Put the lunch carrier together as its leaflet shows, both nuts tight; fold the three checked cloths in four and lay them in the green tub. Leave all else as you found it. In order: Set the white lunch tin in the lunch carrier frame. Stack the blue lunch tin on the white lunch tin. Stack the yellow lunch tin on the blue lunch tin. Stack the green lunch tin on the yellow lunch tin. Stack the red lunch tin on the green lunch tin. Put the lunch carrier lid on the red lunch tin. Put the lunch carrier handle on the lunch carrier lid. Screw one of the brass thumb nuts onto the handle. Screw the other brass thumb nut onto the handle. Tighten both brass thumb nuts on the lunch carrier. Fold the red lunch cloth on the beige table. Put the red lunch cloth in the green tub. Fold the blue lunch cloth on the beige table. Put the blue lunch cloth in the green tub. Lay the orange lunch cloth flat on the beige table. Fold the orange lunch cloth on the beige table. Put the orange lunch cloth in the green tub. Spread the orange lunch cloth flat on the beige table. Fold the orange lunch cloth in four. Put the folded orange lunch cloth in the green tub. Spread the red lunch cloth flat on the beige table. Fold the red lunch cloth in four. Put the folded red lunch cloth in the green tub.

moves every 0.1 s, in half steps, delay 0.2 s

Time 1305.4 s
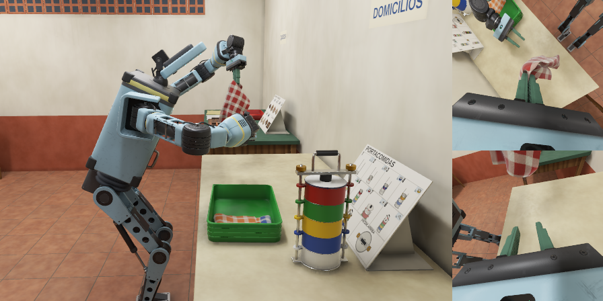C514 R511587655482550585598499522034e472559548 L508524699503591459444535575003e463512773

R517486512522494506500 L499500488503528488500
R515486512522492506500 L499500488505528486500
R513488511522492506500e508540523 L499500490505524488500
R513490507518494506500e506544523 L497500492503520490500
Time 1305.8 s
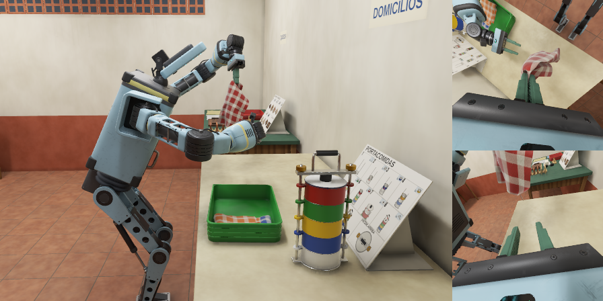C514 R515584658475534591596500527034e474566552 L508524696502592461465537586003e464511770

R510492505512496505500e502534518 L499500494501516494500
R506494505508498503500e501522512 L498500496500510496500
hold
hold
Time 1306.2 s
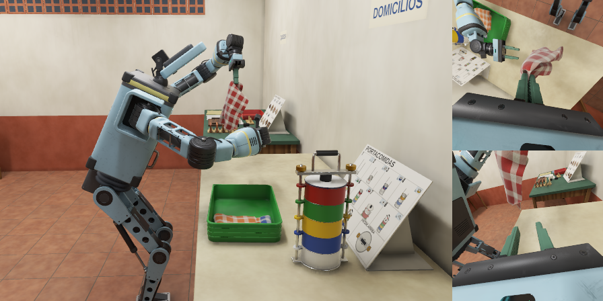C514 R517581659470521593595500531034e476574558 L508524694503593462481537591003e466512768

L500500500500500500500
hold
hold
hold
